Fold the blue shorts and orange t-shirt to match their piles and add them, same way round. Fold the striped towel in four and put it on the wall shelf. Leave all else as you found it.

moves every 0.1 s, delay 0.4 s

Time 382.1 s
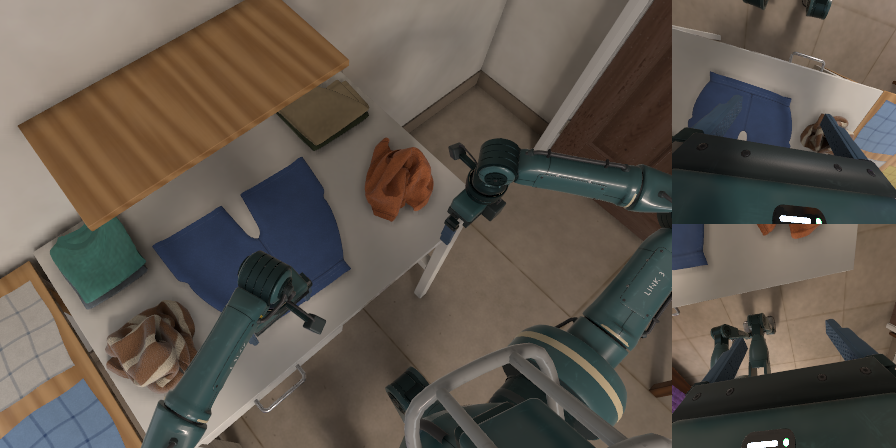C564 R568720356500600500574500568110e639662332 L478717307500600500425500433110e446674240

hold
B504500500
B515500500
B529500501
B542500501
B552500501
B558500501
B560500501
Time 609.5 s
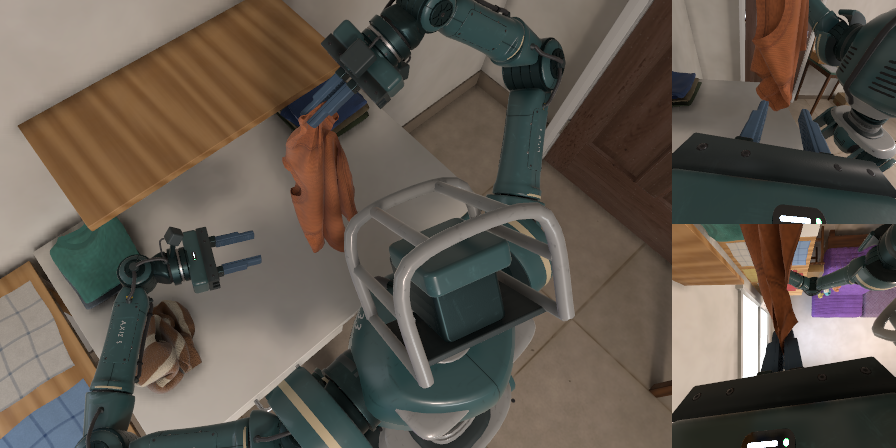C564 R492637356428546448565521427004e588658400 L467716344595515528528501404043e416705253

L507501509500506498500
L503501505500503499500
hold
hold
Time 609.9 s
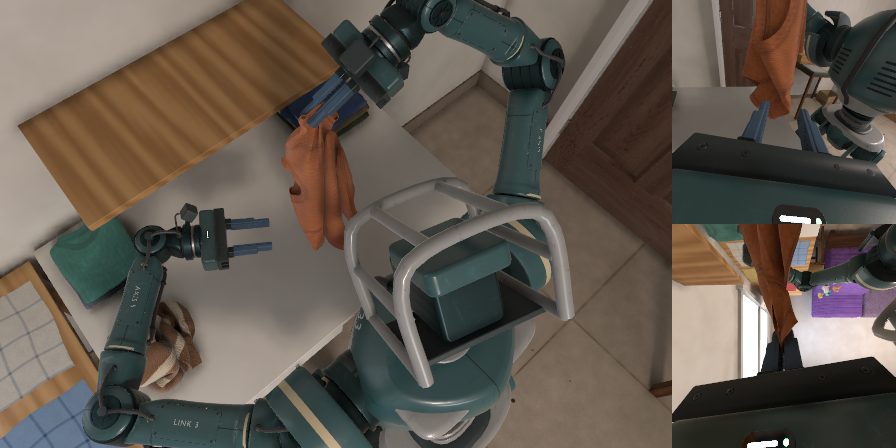C564 R492637356428546448565521427004e588658400 L473717350598511513513500401040e417707268

hold
hold
hold
L504500499
L508501499
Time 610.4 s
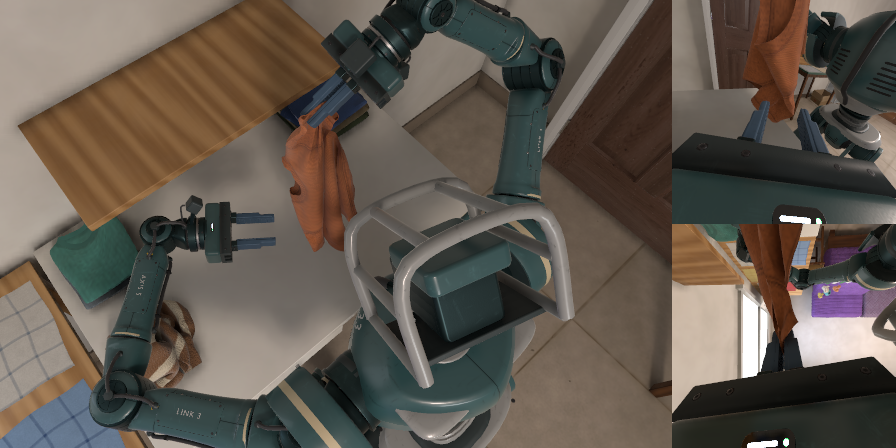C564 R492637355428546448565521427004e588658400 L473717352599510511511500401040e418708270

L512501499
L516501499
L517502500
L517502500
L517502500
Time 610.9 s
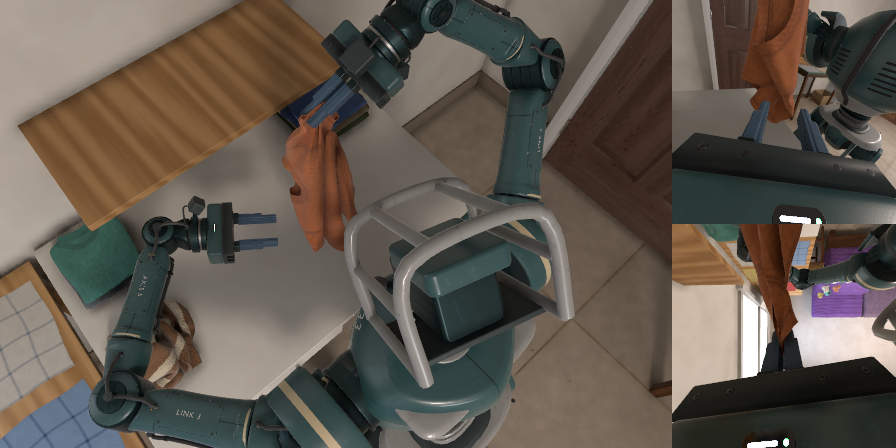C564 R492637355428546448565521427004e588658400 L476717351599511511511500401040e418708270

L517502501500500500497
L517502502
L516502502500500500497
L513501501
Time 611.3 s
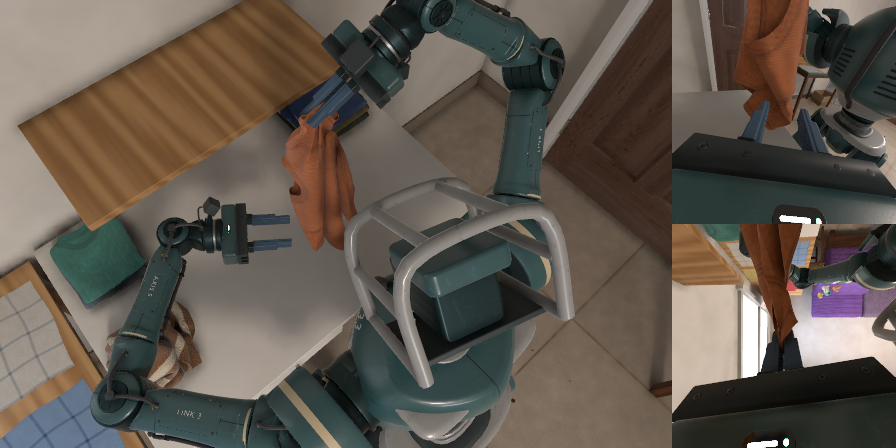C564 R492637356428546448565521427004e588658400 L483718351599510511511500401040e418709271

L510501501e500497503
hold
hold
L500500500
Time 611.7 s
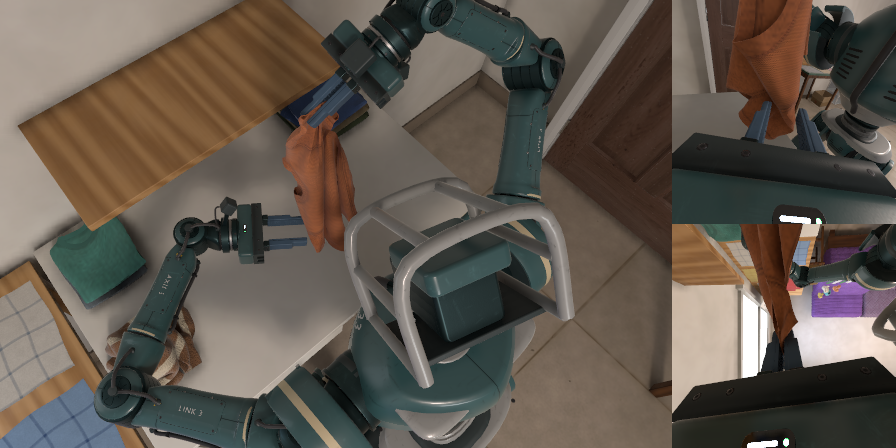C564 R492637356428546448565521427004e588658400 L490719352599510511511500401036e419710273

hold
hold
hold
L500500500500500500489
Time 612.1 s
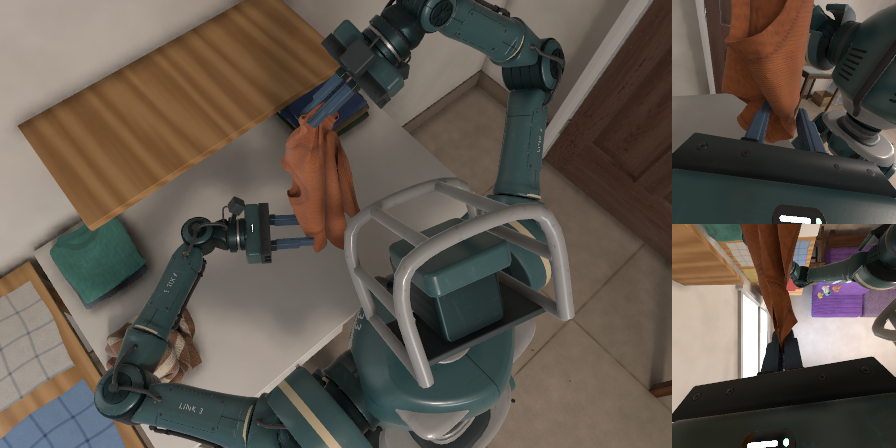C564 R492637356428546448565521427004e588658400 L492719352599510511511500401036e419709273

hold
hold
hold
L500500500500500500490
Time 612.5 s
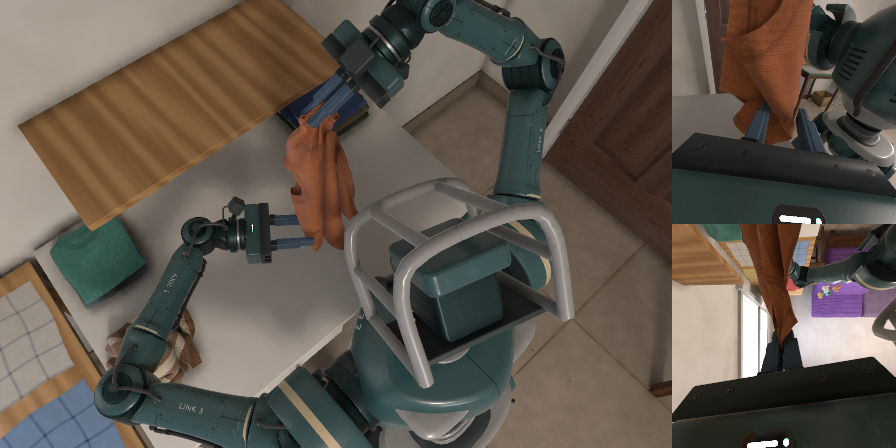C564 R492637356428546448565521427004e588658400 L492719352599510511511500401036e419709273

hold
L500500500500500500497
hold
hold
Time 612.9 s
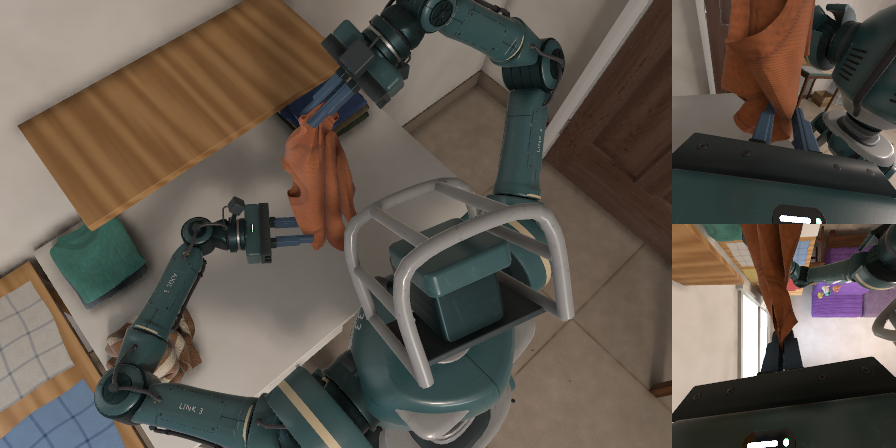C564 R492637356428546448565521427004e588658400 L492719352599510511511500401021e419709273

hold
L500500500500500500493
L500500500500500500493
hold
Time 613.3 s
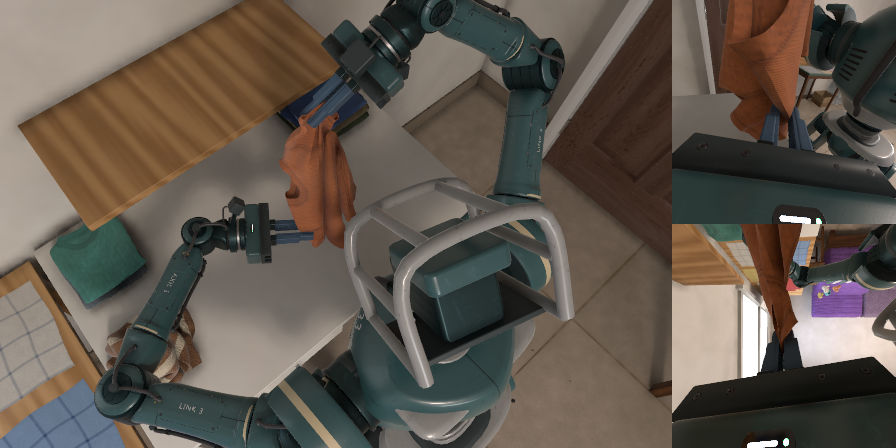C564 R492637356428546448565521427004e588658400 L492719352599510511511500401013e419709273

L500500500500500500495
hold
hold
hold
